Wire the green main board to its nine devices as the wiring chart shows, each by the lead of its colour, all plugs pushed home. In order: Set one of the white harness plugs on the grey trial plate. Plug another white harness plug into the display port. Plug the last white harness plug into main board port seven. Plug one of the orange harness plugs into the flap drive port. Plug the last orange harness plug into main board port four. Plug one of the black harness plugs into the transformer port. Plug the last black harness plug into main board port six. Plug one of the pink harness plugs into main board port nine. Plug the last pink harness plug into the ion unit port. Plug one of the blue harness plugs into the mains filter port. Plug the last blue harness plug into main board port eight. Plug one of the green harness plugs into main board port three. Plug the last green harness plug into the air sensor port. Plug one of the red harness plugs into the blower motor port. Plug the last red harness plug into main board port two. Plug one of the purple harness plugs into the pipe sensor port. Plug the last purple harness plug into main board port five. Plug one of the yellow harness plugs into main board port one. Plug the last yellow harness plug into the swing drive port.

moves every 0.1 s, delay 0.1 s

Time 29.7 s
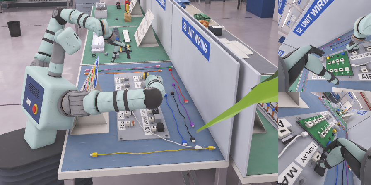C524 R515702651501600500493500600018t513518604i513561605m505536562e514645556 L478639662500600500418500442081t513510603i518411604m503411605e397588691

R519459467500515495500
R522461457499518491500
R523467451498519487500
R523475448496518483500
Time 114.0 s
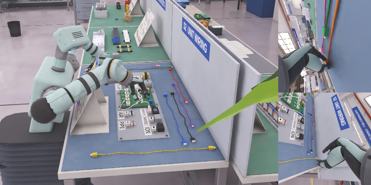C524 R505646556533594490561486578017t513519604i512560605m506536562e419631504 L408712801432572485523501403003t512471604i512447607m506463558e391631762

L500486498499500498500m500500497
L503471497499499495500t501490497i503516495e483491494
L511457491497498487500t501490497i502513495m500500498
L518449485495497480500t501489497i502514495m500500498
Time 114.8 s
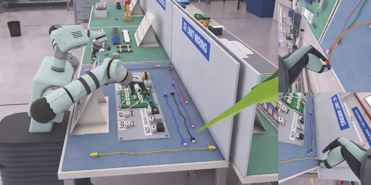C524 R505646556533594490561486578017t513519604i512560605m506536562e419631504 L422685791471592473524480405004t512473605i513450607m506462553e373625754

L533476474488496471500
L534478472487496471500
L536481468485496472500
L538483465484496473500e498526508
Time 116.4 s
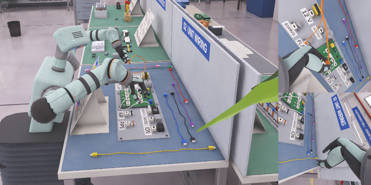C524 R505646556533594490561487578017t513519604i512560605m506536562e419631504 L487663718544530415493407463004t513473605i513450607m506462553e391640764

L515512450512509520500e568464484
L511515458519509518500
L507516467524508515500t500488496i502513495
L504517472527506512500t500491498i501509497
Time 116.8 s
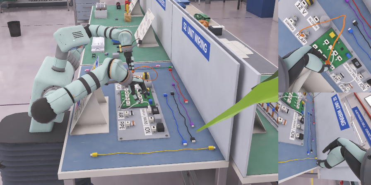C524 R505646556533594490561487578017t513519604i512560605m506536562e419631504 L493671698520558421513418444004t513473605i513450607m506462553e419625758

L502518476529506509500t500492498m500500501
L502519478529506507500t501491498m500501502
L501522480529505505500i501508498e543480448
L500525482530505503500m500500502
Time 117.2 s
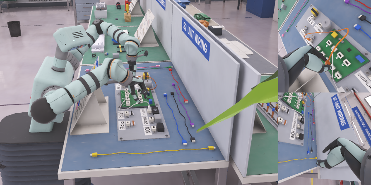C524 R505646556533594490561487578017t513519604i512560605m506536562e419631504 L494681688503588452516452414005t512473605i513449606m506463554e441614741

L499531483530505501500t501490497i502509498m500500501
L498536484528505500500t501490497i502511497
L497534489520504499500t501489497i502514496m500500499
L496527495510502499500t501488497i502516495
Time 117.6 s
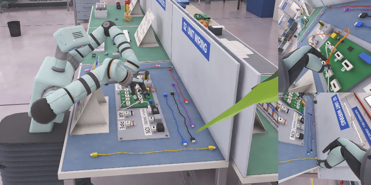C524 R505646555533594490561486578017t513519604i512560605m506536562e419631504 L494696682499600493510493401004t512472605i513449607m506463555e458611716

L496516499504501499500t501489497i502514496m500499498
L498505501t501492498i502511497m500500499
L499500501t501491498m500500501
hold
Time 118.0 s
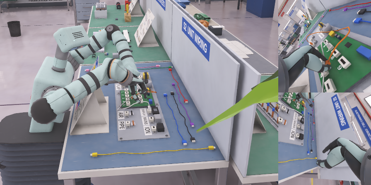C524 R505646556533594490561486578017t513519604i512560605m506536562e419631504 L493702682500600500509500400005t512473605i513450607m506462554e463615709

hold
hold
hold
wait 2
L498500502
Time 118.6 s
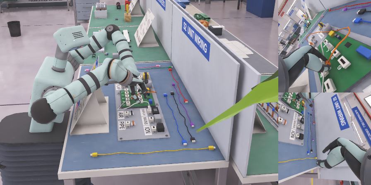C524 R505646556533594490561486578017t513519604i512560605m506536562e419631504 L493702682500600499509499400005t512474606i513450607m506463555e463615709

L496501502
L493501502501499500500
L491500501
L490497500500500500500
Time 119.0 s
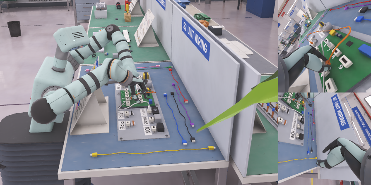C524 R505646556533594490561486578017t513519604i512560605m506536562e419631504 L492703682500600500509500400005t512474606i513450607m506463555e463615709

L490494500
L490495500
L490496500
L492498500
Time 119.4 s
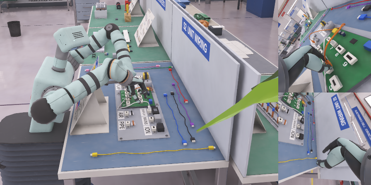C524 R505646556533594490561486578017t513519604i512560605m506536562e419631504 L487701682500600500509500400005t513474606i513450607m506463555e462614710

L494499500
hold
L498498501
L499496501t500489497i501511497m500500501
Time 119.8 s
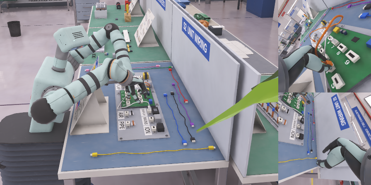C524 R505646556533594490561486578017t513519604i512560605m506536562e419631504 L486701682500600500509500400005t513474606i513450607m506463555e462613710

L499494501t500490497
L499494501
L498494501
L495496500
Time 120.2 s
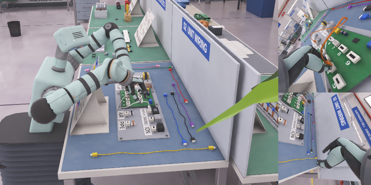C524 R505646556533594490561486578017t513519604i512560605m506536562e419631504 L486700682500600500509500400005t513474605i513451607m506463556e461612710

L492498500
L493499501
hold
hold
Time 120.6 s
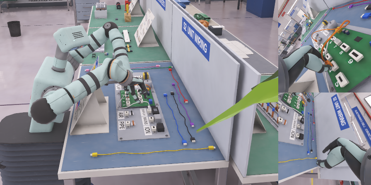C524 R505646556533594490561486578017t513519604i512560605m506536562e419631504 L484699682500600500509500400005t512474605i513451607m506463556e460612711

L499498500
hold
hold
hold
hold
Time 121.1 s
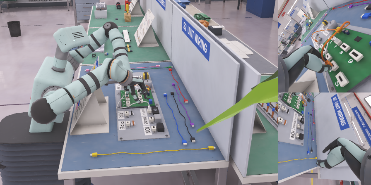C524 R505646556533594490561486578017t513519604i512560605m506536562e419631504 L484699681500600500509500400005t512474605i513451607m506463556e460611711

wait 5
L499500501
L499500502
L499500502
L499500502
L499501502
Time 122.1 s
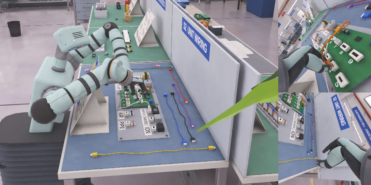C524 R505646556533594490561486578017t513519604i512560605m506536562e419631504 L484699682500600500509500400005t512474605i513451607m506463556e460612711

L499502501
L499502501
L499502501
Lt501488497i502512496
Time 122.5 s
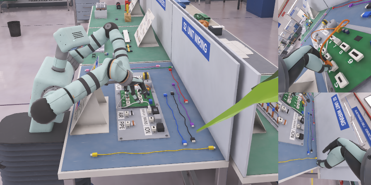C524 R505646556533594490561486578017t513519604i512560605m506536562e419631504 L484700682500600500509500400005t512474605i513451607m506463556e461612711

Lt501487497i502513496m500500499
Lt501486496i502514495m500500498
Lt501484496i502515495
Lt502483495i503516494m500500498
Li503517494
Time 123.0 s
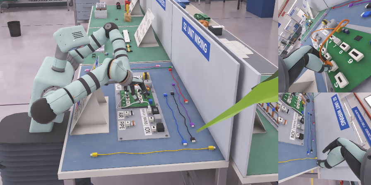C524 R505646556533594490561486578017t513519604i512560605m506536562e419631504 L483701682500600500509500400005t512474605i513451607m506462554e461613711

hold
L500501501t503477491i504523490
L500503501t504466484i507533482m500500501
L500504500500502500500t505461479i508538476
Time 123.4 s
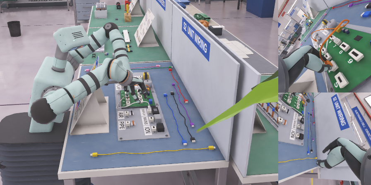C524 R505646556533594490561486578017t513519604i512560605m506536562e419631504 L484701682500600500509500400004t512474605i513451607m506462553e461613711

L500505500500506500500m499500500
L500506500500506500500m500500499
L501505501500499500500t506463480
L502505501500492500500
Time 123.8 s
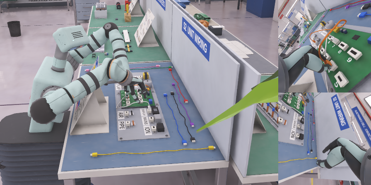C524 R504646556534594490561486578017t513519604i512560605m506536562e419631504 L484701682500600500504500400003t512472605i513450607m505462554e461613711

L500505502500490501500
L498505502500493500500
L497504501499501500500
L497504500499507500500
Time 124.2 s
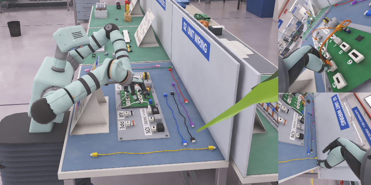C524 R505646556533594490561486578017t513519604i512560605m506536562e419631504 L484702682500600500515500401003t511472605i513451607m506462553e462614711

L499505500500507500500
L501504500500505500500
L501504500500500500500
L501504501500498500500
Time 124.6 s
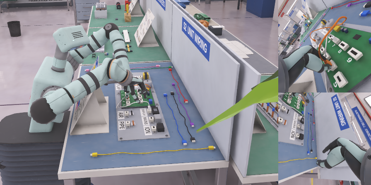C524 R504646556534594490561486578017t513519604i512560605m506536562e419631504 L484702682500600500507500400003t512472605i513450607m506462553e462613711

L500505501
hold
hold
hold
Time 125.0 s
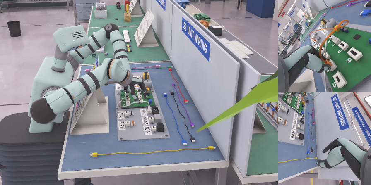C524 R504646556534594490561486578017t513519604i512560605m506536562e419631504 L484702682500600500509500400003t511472605i513450607m506462553e462614711

hold
L499505501
L499505500
L500505501
hold
L500506502
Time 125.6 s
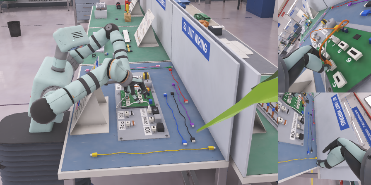C524 R504646556534594490561486578017t513519604i512560605m506536562e419631504 L484703682500600500509500400003t511472605i513450607m506462553e462614710

L499506502
hold
L499505501
hold
L499506501
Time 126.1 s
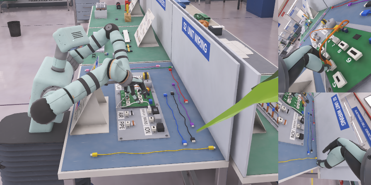C524 R505646556533594490561486578017t513519604i512560605m506536562e419631504 L484703682500600500509500400003t511472605i513451607m506462553e462614711

hold
hold
hold
R509507507500502501500t500498500i500502500 L500503502i508538477
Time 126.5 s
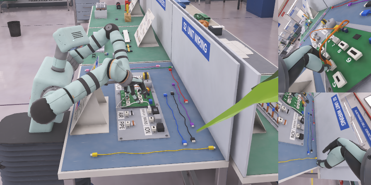C524 R504646556534594490561486578017t513519604i512560605m506536562e419631504 L484703682500600500509500400003t511472605i513451607m506462553e462614711

R520516513499504503500 L500500502t504474489i505527486m500500502
R530524519497506504500 L500500501t502495497i501505496m500500504
R537529523494509504500 L499497501t501508500i499490499m500501505
R540531525490512503500 L497483501499499500500t502509500i500489499
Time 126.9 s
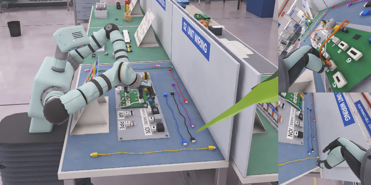C524 R515655561528595485567492574020t512517604i512561605m506537562e429632506 L484702682500600500509500400005t511473605i513450606m506463556e462614711

R540531525488514502500 L495466502498498500500t501509499i499489499
R539530526486515500500e560507534 L493450504494495501500t501505500i500495500m500500502
R540530527484517499500 L493442509488492502500t500501500i500499500m499500504
R540531527483518497500 L499448517480489501500
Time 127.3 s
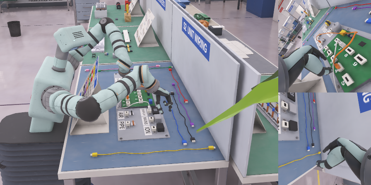C524 R533669571518591463581507558020t513517604i512562605m506537562e455636516 L482686683500600493514493401018t513482604i513439605m506463559e455606715

R540534528483518495500 L506460525473488501500i500501500
R540534527485518492500 L513464532469490500500m500500501
R539536526487518491500 L517464537468491499500
R535538523490517490500 L519459538470492500500
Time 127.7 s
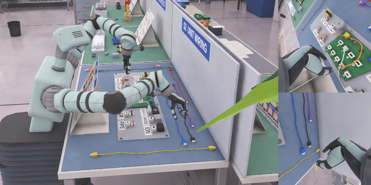C524 R551684582510579439595512530020t513517604i512562605m506537562e477641539 L486667693503588453529454416017t513481605i513440605m505464562e437606738

R530540519493515489500 L519455537474493500500
R520534510496510491500 L515461529481494502500
R510526502498505494500 L509471519488495503500e505505500
R504515499e503510511 L504483508495497502500
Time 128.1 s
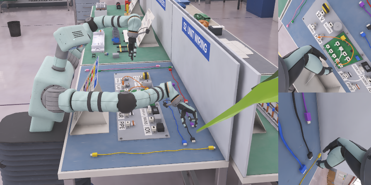C524 R561698588506572431599503511020t512517604i512562605m506537562e486652561 L493651706508568427537430439017t513481605i513440605m505464562e428612748

R501506499500501498500 L501494501499499501500
hold
R498500499500500500500
hold
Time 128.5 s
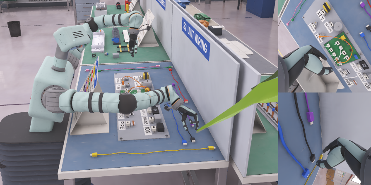C524 R563702589506572431600500509020t512517604i512562605m506537562e487654563 L495647709509564424539428443017t513481605i513440605m505464562e429613748

R499499499
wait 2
L498498499
hold
R498499498 L499498498
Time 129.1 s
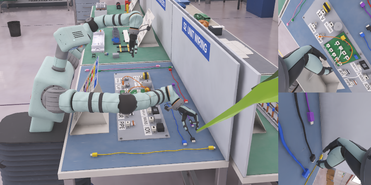C524 R563702588506572431600500509020t512517604i512562605m506537562e487654563 L495647708509565424540428443017t513481605i513440605m505464562e429613748

R498499497
hold
L498499499
hold
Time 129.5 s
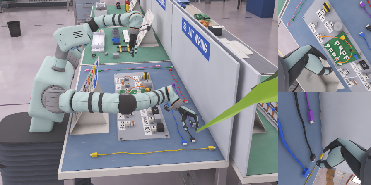C524 R563702588506572431600500509020t512517604i512562605m506537562e486654562 L495647708509565424540428443017t513481605i513440605m505464562e429613748

hold
R499505495
R500513490
R500516488
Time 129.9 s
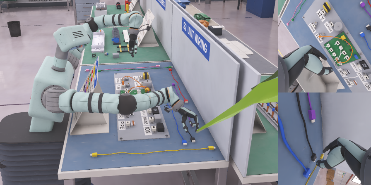C524 R563704587506572430600500509020t512517604i512562605m506537562e486655562 L494647708509565424540428443017t513481605i513440605m505464562e429613748

R500515489
R499512491
R499508493
R499504496
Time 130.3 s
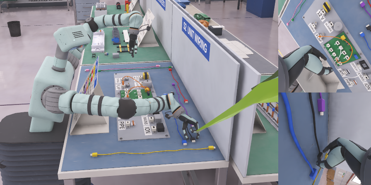C524 R564711582506572431600500509020t512517604i512562605m506537562e486659560 L495647708509565424540428443017t513481605i513440605m505464562e429613748

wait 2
Rt500503500i500497500
Rt500505500i500495500
hold
Rt501504500i501494500
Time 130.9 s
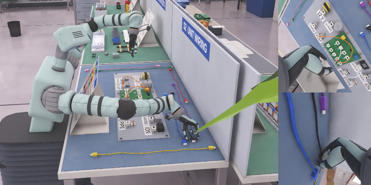C524 R564712582506572431600500509018t512518604i512560605m506537562e486659559 L495647708509565424540428443017t513481605i513440605m505464562e429613748

Rt501504500i501494500
Ri501493500
Rt501504500i501492499 L499498499
Ri501492499
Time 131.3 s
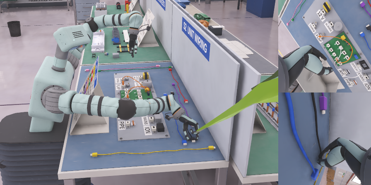C524 R564712582506572431600500509012t512523604i512557606m506537562e486659559 L495647708509565424540428443017t513481605i513440605m505464562e429613748

Rt500504500i501492499
Rt501502500i501495499
Rt501507498i502490497m500500498
Rt501512496i502486495m500500497
Rt501513496i502486495
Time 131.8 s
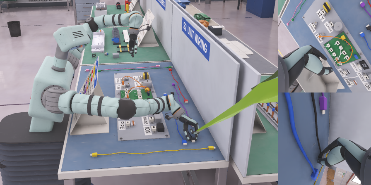C524 R564712582506572431600500509009t513524605i513553606m506537562e486659559 L495647708509565424540428443017t513481605i513440605m505464562e429613748

Rt501514496i502485495m500500497
Rm500500497
Ri503485495
Rm500500497
R497497499
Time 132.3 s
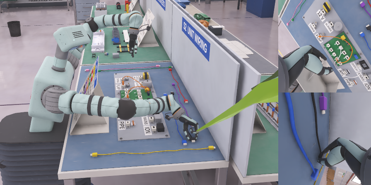C524 R564712582506572431600500509007t513525604i513552606m506537557e486659559 L495647708509565424540428443017t513481605i513440605m505464562e429613748

R493487501501499501500
R488474504502497501500t501511497i501487496m500500498
R475463509503495502500t502510497i501488496e495476483
R463457514504494504500t502512497i501487496m500501498e493471481
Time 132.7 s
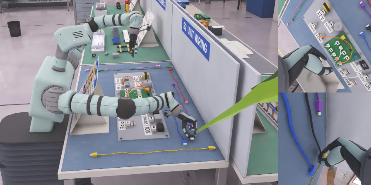C524 R561707583507573432599501511007t512525604i514552606m506537555e485656556 L495647708509565424540428443017t513481605i513440605m505464562e429613748

R458457516505497505500t502513496i502486495e493472486
R457459516504501505500t501514496i502485495e494474493
R457460516503506504500e495470502
R457459516503510503500
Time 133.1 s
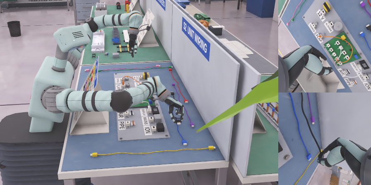C524 R544689590507577437598505517008t513524604i513552606m506538553e482643549 L494647708509565424540428443017t513481605i513440605m505464562e429613748

R457458515503513502500
R457457514502516499500
R457457514502518495500
R458458513503517492500
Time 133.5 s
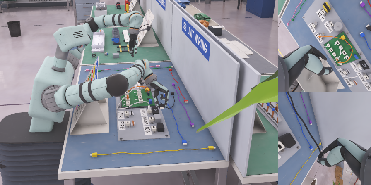C524 R528674595497580440600506503008t513524604i513551606m506538553e478626553 L495647708509565424540428443017t513481605i513440605m505464562e429613748

R465464511503514492500
R475473507503511492500
R487485503
R496495500500502499500t501512497i502488496
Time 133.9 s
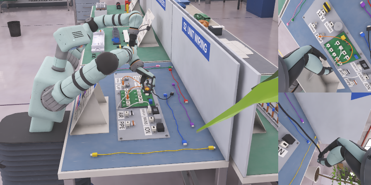C524 R511657601495583445598492479008t513524604i513551606m506538553e469607559 L494647708509565424540428443017t513481605i513440605m505464562e429613748

R499499499t501508498i501492497
Rt501507498i501493498
Rm500500501
B500501500
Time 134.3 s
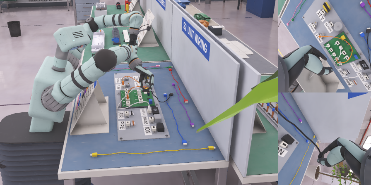C524 R510657601495583445597492477009t513524604i513552606m506538553e468605560 L495647708509565424540428443017t513481605i513440605m505464562e429613748

B500506500
B500514500
B500523500
B500531500
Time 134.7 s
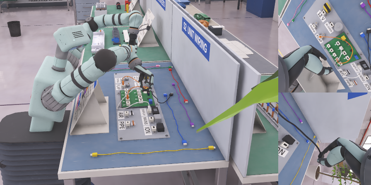C524 R510657603494584445597492477009t513524604i513552606m506538554e467605563 L494647710509565425540428443017t513481605i513440605m505464562e429613751

B500538500
B500545500
B500551500
B500557500
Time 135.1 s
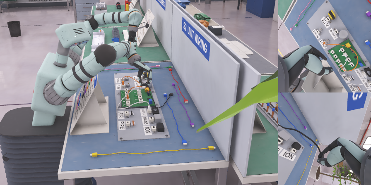C524 R508657620495583445597492477009t513524604i513552606m506538554e466605580 L493647727509565424540428443017t513481605i513440605m505464562e427613767

B500561500
B500565500
B500568500
B500569500
